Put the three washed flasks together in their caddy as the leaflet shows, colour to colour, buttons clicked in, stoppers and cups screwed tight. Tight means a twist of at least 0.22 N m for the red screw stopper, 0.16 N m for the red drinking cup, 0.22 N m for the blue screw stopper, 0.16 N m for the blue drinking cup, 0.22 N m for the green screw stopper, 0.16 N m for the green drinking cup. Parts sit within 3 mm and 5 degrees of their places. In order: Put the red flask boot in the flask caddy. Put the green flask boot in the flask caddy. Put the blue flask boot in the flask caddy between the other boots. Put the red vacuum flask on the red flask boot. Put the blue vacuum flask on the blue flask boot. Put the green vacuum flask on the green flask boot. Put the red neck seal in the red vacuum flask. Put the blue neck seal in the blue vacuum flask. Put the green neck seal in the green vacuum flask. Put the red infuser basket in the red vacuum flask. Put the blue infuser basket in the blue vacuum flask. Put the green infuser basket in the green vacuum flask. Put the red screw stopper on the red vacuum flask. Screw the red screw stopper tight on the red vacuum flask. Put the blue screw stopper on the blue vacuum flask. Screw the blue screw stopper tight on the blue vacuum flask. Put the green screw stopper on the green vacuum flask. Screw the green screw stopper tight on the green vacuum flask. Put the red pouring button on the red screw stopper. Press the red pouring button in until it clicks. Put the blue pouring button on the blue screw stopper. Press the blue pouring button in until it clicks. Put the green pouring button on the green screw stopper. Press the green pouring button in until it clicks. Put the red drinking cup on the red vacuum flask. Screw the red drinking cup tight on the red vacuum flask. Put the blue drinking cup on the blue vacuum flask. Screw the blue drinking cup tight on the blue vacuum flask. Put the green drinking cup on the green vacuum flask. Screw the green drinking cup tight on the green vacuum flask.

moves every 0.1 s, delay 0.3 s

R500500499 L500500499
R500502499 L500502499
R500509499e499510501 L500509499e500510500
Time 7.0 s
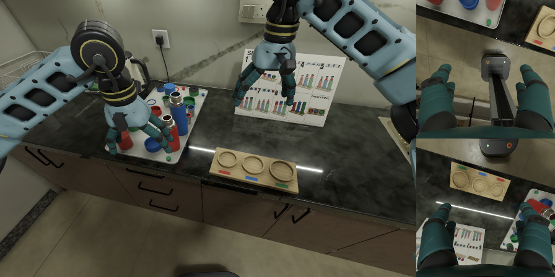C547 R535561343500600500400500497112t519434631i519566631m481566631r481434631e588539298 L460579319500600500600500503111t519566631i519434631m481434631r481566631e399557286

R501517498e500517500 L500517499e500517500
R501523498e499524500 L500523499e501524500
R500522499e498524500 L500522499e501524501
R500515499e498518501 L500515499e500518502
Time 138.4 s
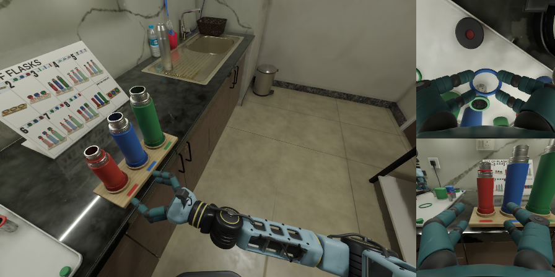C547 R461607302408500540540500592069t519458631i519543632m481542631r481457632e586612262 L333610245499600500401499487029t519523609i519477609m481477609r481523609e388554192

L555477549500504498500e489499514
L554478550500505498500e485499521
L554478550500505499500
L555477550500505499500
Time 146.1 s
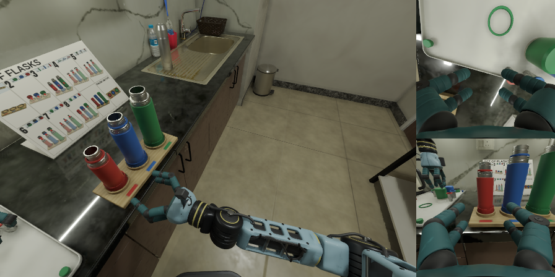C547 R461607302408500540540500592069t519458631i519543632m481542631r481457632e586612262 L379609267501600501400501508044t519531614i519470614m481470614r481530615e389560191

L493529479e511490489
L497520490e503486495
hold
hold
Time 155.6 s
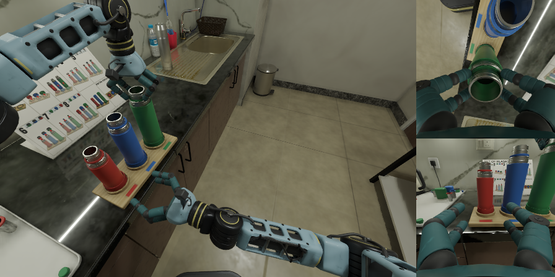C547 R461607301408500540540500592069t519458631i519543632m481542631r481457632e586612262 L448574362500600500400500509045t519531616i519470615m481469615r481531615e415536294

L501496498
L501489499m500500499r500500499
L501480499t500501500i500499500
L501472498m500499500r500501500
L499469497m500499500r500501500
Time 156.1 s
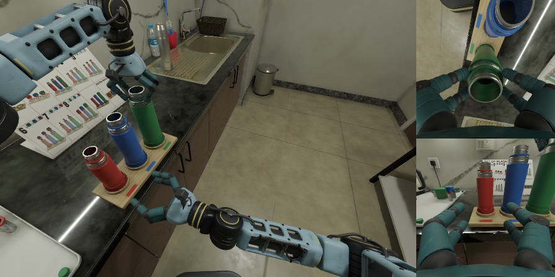C547 R461607301408500540540500592069t519458631i519543632m481542631r481457632e586612262 L448574361500600500400500509047t519532616i519468617m481468617r481532617e416535294

L494473490
L486482482
L474493470501505500500
L462502460500512500500e448500469
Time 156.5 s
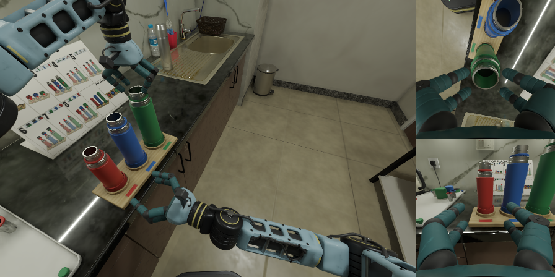C547 R461607301408500540540500592069t519458631i519543632m481542631r481457632e585612261 L447563361500600500400500509049t519533616i519467616m481468616r481532616e418531294

L452509453500519500500e442504460
L447515451499524500500
L445521452498528500500
L446526454498531500500
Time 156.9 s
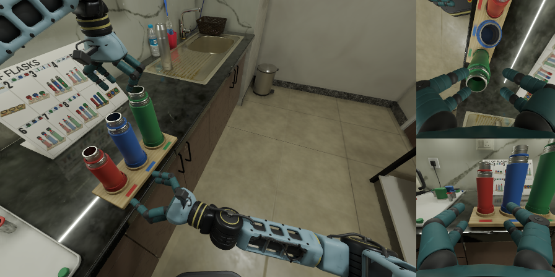C547 R461607301408500540540500592069t519458631i519543632m481542631r481457632e586612262 L435563348499600502402499521049t519533616i519467616m481467616r481533616e401531283

L448530454498532500500
L450533453499533501500
L451535452499533501500
L452536452499533501500
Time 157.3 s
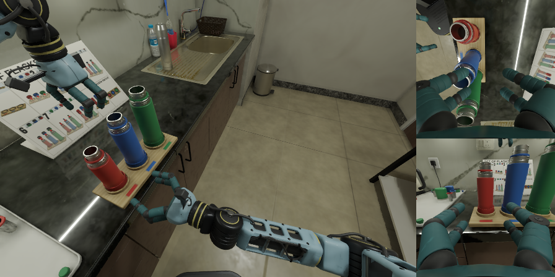C547 R461607301408500540540500592069t519458631i519543632m481542631r481457632e586611262 L416571332500600501416499555049t519533616i519467616m481467616r481533616e383539266

L453536452498532500500
L453536452498532501500
L454536452499531501500
L454536452499529501500
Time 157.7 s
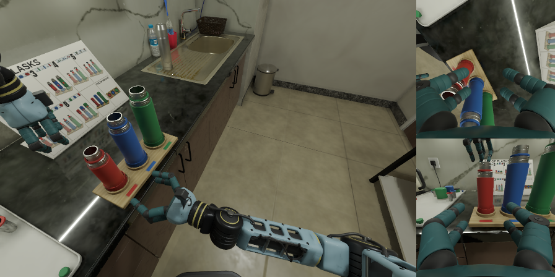C547 R461607301408500540540500592069t519458631i519543632m481542631r481457632e586611262 L398584315500600501445499584049t519533616i519467616m481467616r481533616e375549245

L455537452499527501500
L456536453499525501500
L460535457500520501500e512512454
L465532463500515501500e511509465
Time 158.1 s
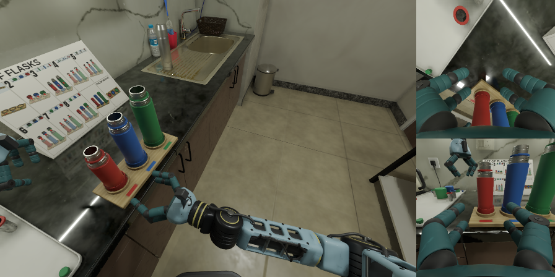C547 R461607302408500540540500592069t519458631i519543632m481542631r481457632e586611262 L381598298500600501479500598049t519533616i519467616m481467616r481533616e375555223

L476527474e509507476
L486521484
L495512493
hold
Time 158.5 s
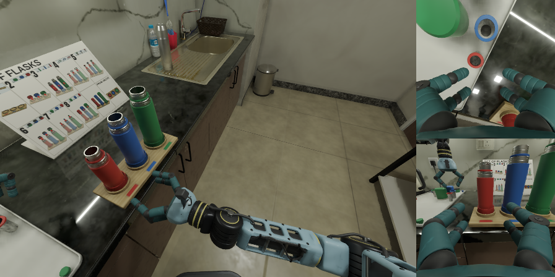C547 R461607302408500540540500592069t519458631i519543632m481542631r481457632e586612262 L368610285500600501500499600049t519533616i519467616m481467616r481533616e379559209

L501501499500500500500
L501499499
hold
Lt500494495i500506495m500506495r500494495
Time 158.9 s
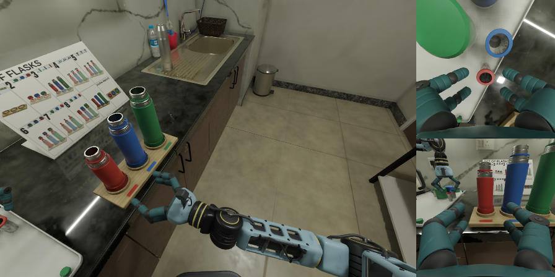C547 R461608302408500540540500592069t519458631i519543632m481542631r481457632e586612262 L367614283500600500500500600049t519533616i519467616m481467616r481533616e379560208

L501498499t500490493i500510493m500510493r500490493
Lt500494497i500504498m500504498r500496498
Lt500498499i500504498m500504498r500496498
L501500500t500499498i500501498m500501498r500499498
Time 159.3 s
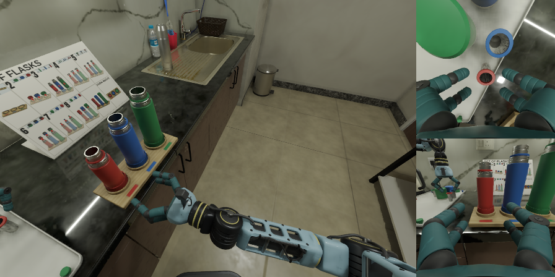C547 R461608302408500540540500592069t519458631i519543632m481542631r481457632e586612262 L367614283500600500500500600036t519526611i519473612m481473612r481527612e379560208

L501499500i500501497
L501500499i500501498
L501505499t500498500i500502499m500502499r500498499
L501512499t500498499i500502499m500502499r500498499
L501513499t500496499i500504498m500504498r500496498
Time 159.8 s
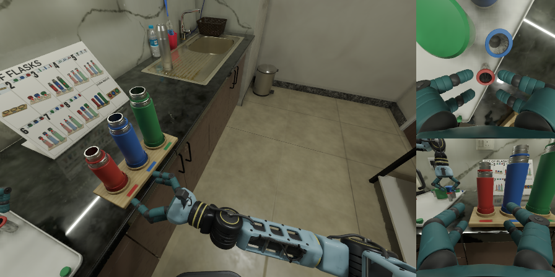C547 R461608302408500540540500592069t519458631i519543632m481542631r481457632e586612262 L367614283500600500500500600033t519524609i519475610m481475610r481525610e379560208

L501511499t500499500i500501500m500501500r500499500
Li500501500
hold
Lt500501500
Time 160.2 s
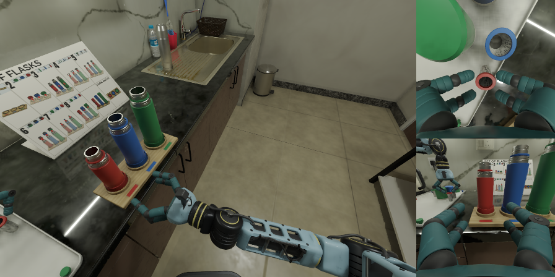C547 R461608302408500540540500592069t519458631i519543632m481542631r481457632e586612262 L367618283500600500500500600027t519521608i519478609m481478609r481522609e379559208

Lt500501500
hold
Lt500495500i500505500m500505500r500495500
Lt500495500
Lt500495500i500505500m500505500r500495500
Lt500495500i500505500m500505500r500495500
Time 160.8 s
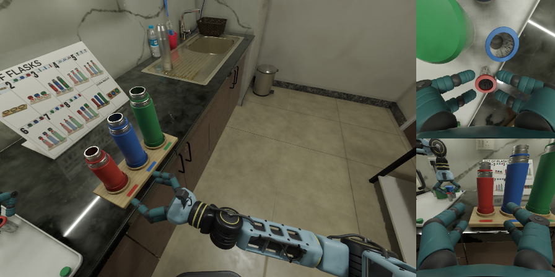C547 R461608302408500540540500592069t519458631i519543632m481542631r481457632e586612262 L367619283500600500500500600025t519520609i519479609m481479609r481521609e379559208

Lt500495500i500505500m500505500r500495500
Lt500495500i500505500m500505500r500495500
Lt500495500i500505500m500505500r500495500
Lt500495500i500505500m500505500r500495500
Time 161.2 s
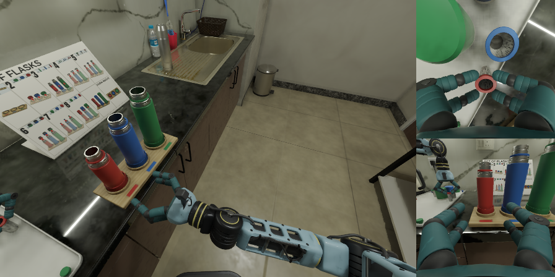C547 R461608302408500540540500592069t519458631i519543632m481542631r481457632e586612262 L367619283500600500500500600014t519515609i519484609m481484609r481516609e379559208

L501500499t500500499i500501499m500502499r500498499
Lt500499498i500503497m500503497r500497497
Lt500497498i500505497m500505497r500495497
hold
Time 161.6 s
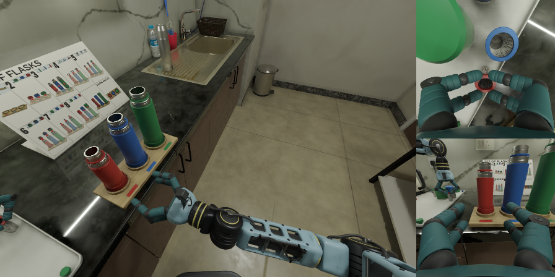C547 R461608302408500540540500592069t519458631i519543632m481542631r481457632e586612262 L366619283500600500500500600006t519511609i519488609m481488609r481512609e379559208

hold
hold
L501500499
L501496499
L501492499
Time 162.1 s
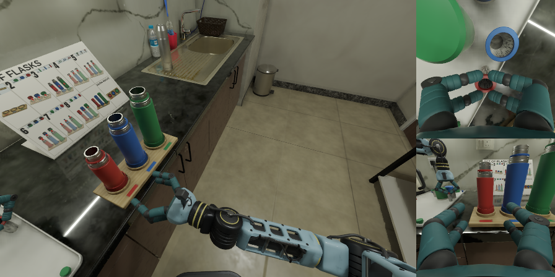C547 R461608302408500540540500592069t519458631i519543632m481542631r481457632e586612262 L366619283500600500500500600005t519511609i519489609m481488609r481512609e379559208

L501489499
L501487499
L501486499
L501487500
L501491500
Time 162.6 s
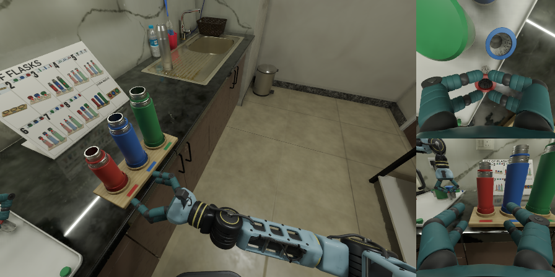C547 R461608302408500540540500592069t519458631i519543632m481542631r481457632e586612262 L367616283500600500500500600005t519511609i519489609m481488609r481512609e379559207

L501495500e499502503
L501498499e500505501
Le500503501
hold
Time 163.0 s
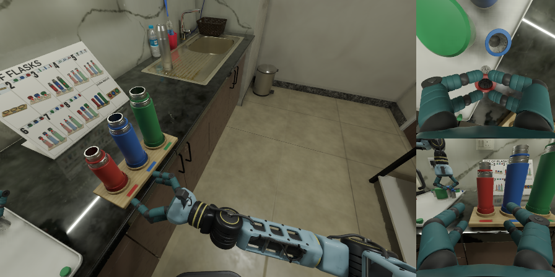C547 R461608302408500540540500592069t519458631i519543632m481542631r481457632e586612262 L367612284500600500500500600005t519511609i519489609m481488609r481512609e379559208

L502498499
L505491502
L510482506
L522472514499498500500
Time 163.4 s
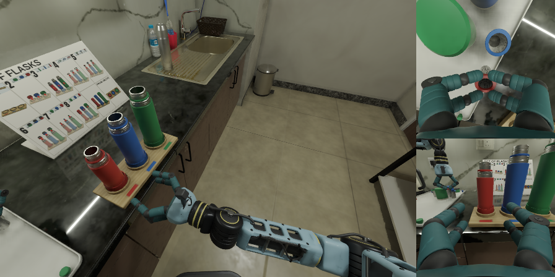C547 R461607302408500540540500592069t519458631i519543632m481542631r481457632e586612262 L367612283500600500500500600005t519511609i519489609m481488609r481512609e379559208

L534465521499496500500
L544460529500493500500
L550458533500491500500
L553458536500490500500
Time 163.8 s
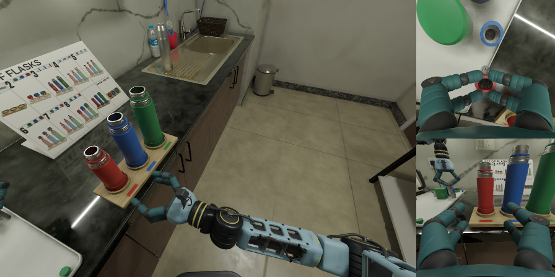C547 R461607302408500540540500592069t519458631i519543632m481542631r481457632e586612262 L373603288500600500498500600005t519511609i519489609m481488609r481512609e378558212

L555459537500489499500
L555458536500489499500
L555457534500489499500
L557456530500488499500
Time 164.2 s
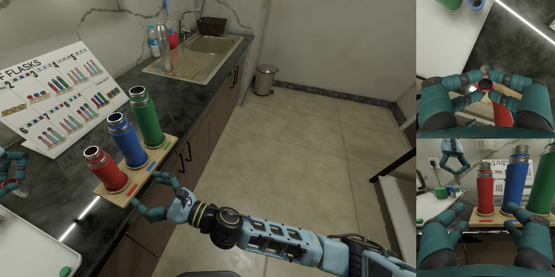C547 R461607302409500540540500591069t519458631i519543632m481542631r481457632e586612262 L391589301499600500486500599005t519511609i519489609m481488609r481512609e374553229

L558457525500488499500e514474555
L558467518500489499500
L555479511500491500500
L543494506500494499500
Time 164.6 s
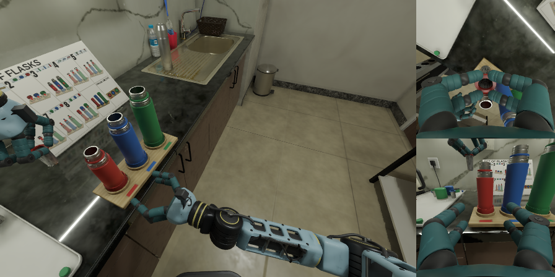C547 R461607301409500540540500591069t519458631i519543632m481542631r481457632e586612262 L413571313500600499470501595005t519510609i519489609m481488609r481512609e376545250

L530503503
L516505501501499499500
L507503500
hold
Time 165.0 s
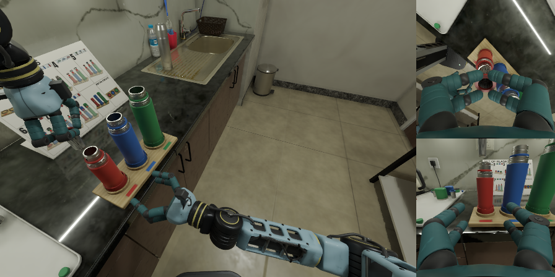C547 R461607301408500540540500592069t519458631i519543632m481542631r481457632e586612262 L427569316500600499464501593005t519510609i519489609m481488609r481512609e381540261

hold
hold
hold
hold
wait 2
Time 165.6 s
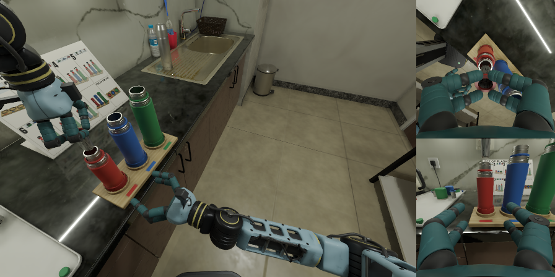C547 R461607301408500540540500592069t519458631i519543632m481542631r481457632e586612262 L428570316500600500464500593005t519510609i519489609m481488609r481512609e381540262

hold
L500503498
L499508498
L499517498
L500525498
L501530499
L501529499
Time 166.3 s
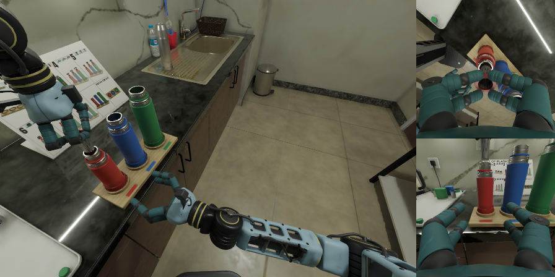C547 R461607301408500540540500592069t519458631i519543632m481542631r481457632e586612262 L428574316500600500464500593005t519510609i519489609m481488609r481512609e380541261

L501522499
L501512499
L501505499
hold
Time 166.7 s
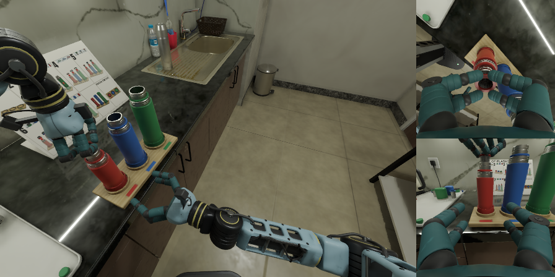C547 R461607301408500540540500592069t519458631i519543632m481542631r481457632e586612262 L428584316500600499464500593005t519510609i519489609m481488609r481512609e379545259

L501500499
L501500499
hold
hold
Lt500502500i500500499m500500499r500500499
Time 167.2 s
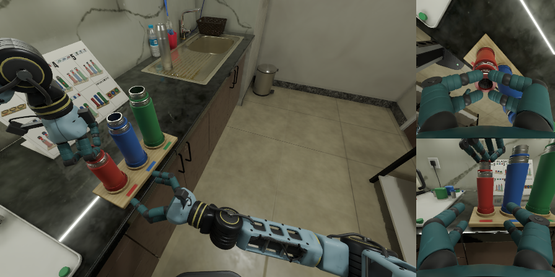C547 R461607301408500540540500592069t519458631i519543632m481542631r481457632e586612262 L428584316500600500464500593005t519510609i519489609m481488609r481512609e379545259

L501499499t500509501i500492501m500492501r500508501
Lt500511501i500486501m500486501r500514501
Lt500514501i500485501m500485501r500514501
Li500490501m500490501
Lt500505500m500496500r500504500
Li500499500
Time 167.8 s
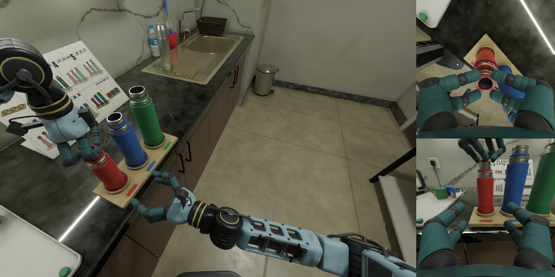C547 R461607301408500540540500592069t519458631i519543632m481542631r481457632e586612262 L428584316500600500464500593022t519519610i519481610m481480610r481520610e379545259

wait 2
L501497499
L501490499
L499483498500499500500
L492482494
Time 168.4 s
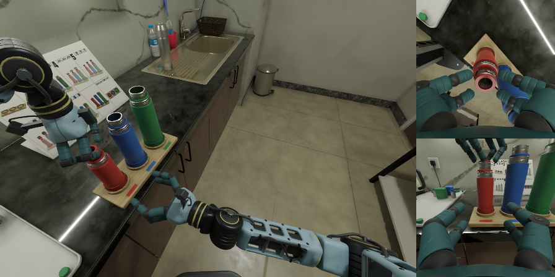C547 R461607301408500540540500592069t519458631i519543632m481542631r481457632e586612262 L428584316500600500464500593035t519526610i519474610m481474610r481526610e379545259

L481487490500498500500
L465498484500495500500
L450508479500491500500
L440519476500488500500
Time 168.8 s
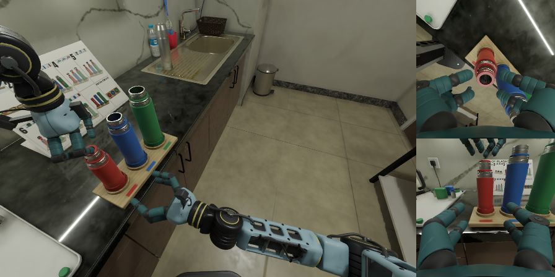C547 R461607301408500540540500592069t519458631i519543632m481542631r481457632e586612262 L425579314500600500462500593035t519526610i519474610m481474610r481526610e378544257

L435525475500485501500
L434529475499484501500
L433531475499483501500
Re501500500 L433532475499483501500e502515457
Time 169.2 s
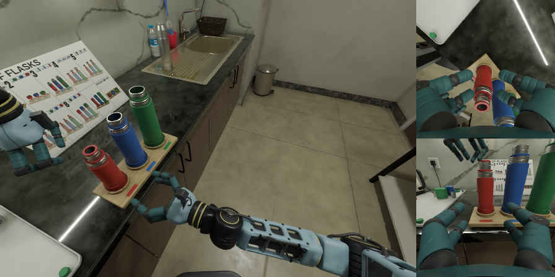C547 R461607301408500540540500592069t519458631i519543632m481542631r481457632e586612262 L402585306501600501448500585035t519526610i519474610m481474610r481526610e374550240

L433533475500484502500
L434533475500484502500
L435534475500485502500
L440532477500487502500
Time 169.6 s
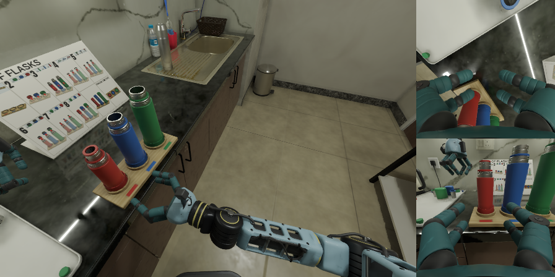C547 R461607302408500540540500592069t519458631i519543632m481542631r481457632e586611262 L381596298502600500434501575035t519526610i519474610m481474610r481526610e375555224

L448530480500490502500e503504489
L463526485500493501500
L477521491
L489513495
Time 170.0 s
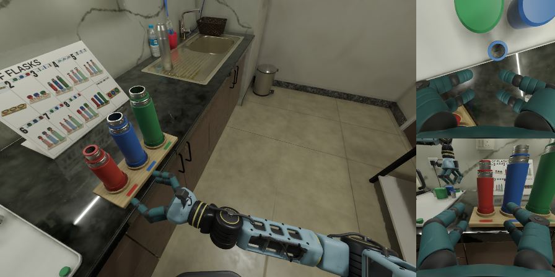C547 R461607302408500540540500592069t519458631i519543632m481542631r481457632e586611262 L359608290501600500422501563035t519526610i519474610m481474610r481526610e376556216

hold
hold
hold
L499505499500500501500
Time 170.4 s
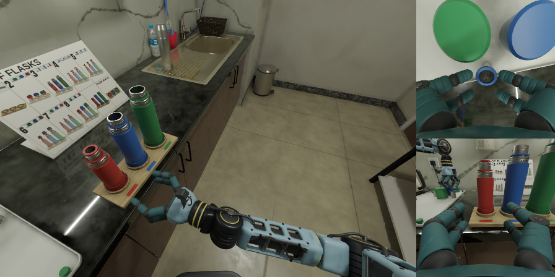C547 R461607302408500540540500592069t519458631i519543632m481542631r481457632e586611262 L352613288501600500420501560035t519526610i519474610m481474610r481526610e376557215

L498511499
L498514499501501501500
L500511499
L501506499
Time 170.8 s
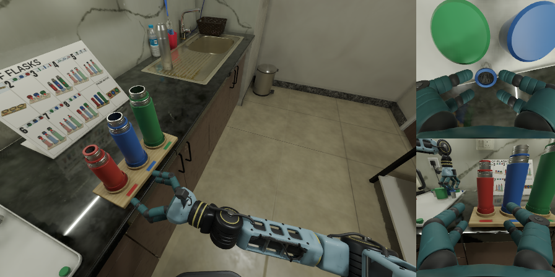C547 R461607302408500540540500592069t519458631i519543632m481542631r481457632e586611262 L352616288500600500420500560035t519526610i519474610m481474610r481526610e376557216

hold
hold
hold
Lt500496499i500504499m500504499r500496499
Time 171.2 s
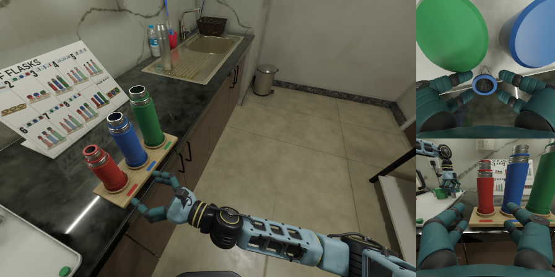C547 R461607302408500540540500592069t519458631i519543632m481542631r481457632e586611262 L352618288500600500421500561035t519526610i519474610m481474610r481526610e376557215

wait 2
Lt500495499i500506499m500506499r500495499
Lt500495500r500495500
Lt500495500i500505500m500505500r500495500
Lt500495500i500505500m500505500r500495500
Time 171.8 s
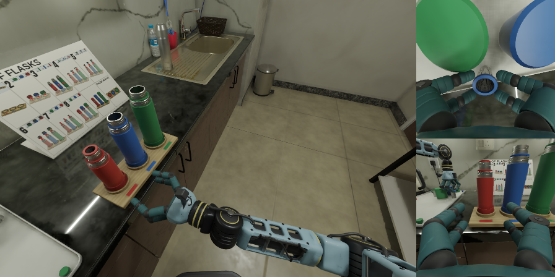C547 R461607302408500540540500592069t519458631i519543632m481542631r481457632e586611262 L352618288500600500421500561025t519520609i519479609m481479609r481521609e376557215

Lt500500501i500505500m500501500r500499500
Lt500499499i500502498m500502498r500498498
Lt500498498i500503497m500504497r500496497
hold
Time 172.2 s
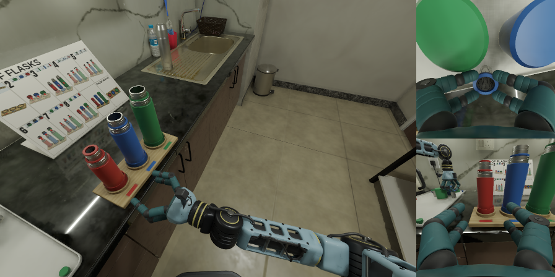C547 R461607302408500540540500592069t519458631i519543632m481542631r481457632e586611262 L351618288500600500421499561017t519516609i519483609m481482610r481518610e376557215

Lt500499499i500501499m500502499r500497499
L501498499t500498499i500502499m500502499r500497499
L501494499
L501490499t500498500m500503499
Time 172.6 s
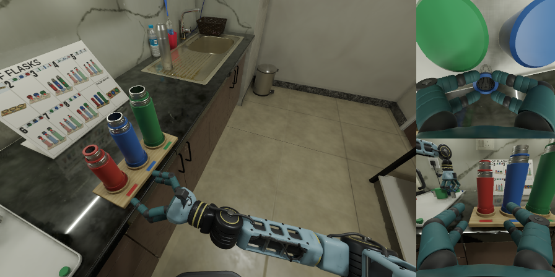C547 R461607302408500540540500592069t519458631i519543632m481542631r481457632e586611262 L351618288500600500421500561015t519516608i519484608m481484608r481516608e376557215

L501487499
L501486499
L501486499
L501488499
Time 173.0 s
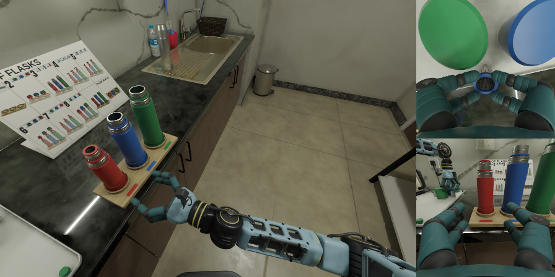C547 R461607302408500540540500592069t519458631i519543632m481542631r481457632e586611262 L352616288500600500421499561014t519515608i519484608m481484608r481516608e377557215

hold
hold
hold
L505491502
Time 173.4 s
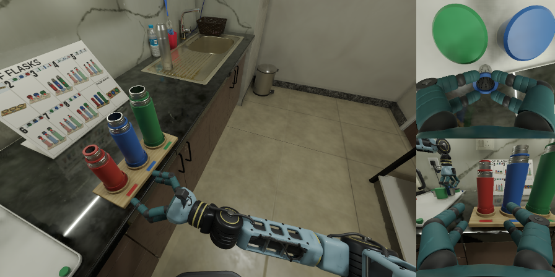C547 R461607302408500540540500592069t519458631i519543632m481542631r481457632e586611262 L352612288500600501421499561014t519515608i519484608m481484608r481516608e377556215

L512482506
L525472514e498501509
L537467521e496500517
L548463527499499500500
L554461531
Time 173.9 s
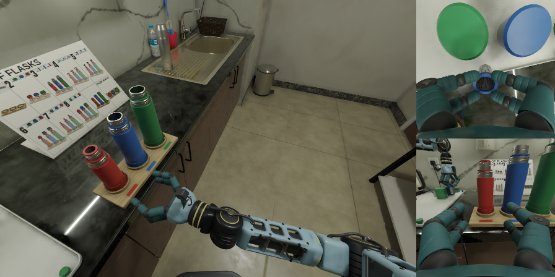C547 R461607302408500540540500592069t519458631i519543632m481542631r481457632e586611262 L354608289500600501421499561014t519515608i519484608m481484608r481516608e376556216

L558460533
L559460533
L560460533
L560461533
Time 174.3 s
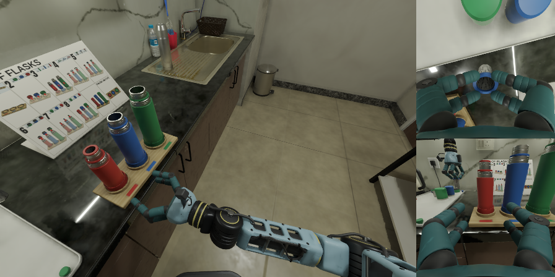C547 R461607302409500540540500591069t519458631i519543632m481542631r481457632e586612262 L373593301499600500420499560014t519515608i519484608m481484608r481516608e374554226

L560461533
L560461533e512478554
L559460533e517474553
L559460532
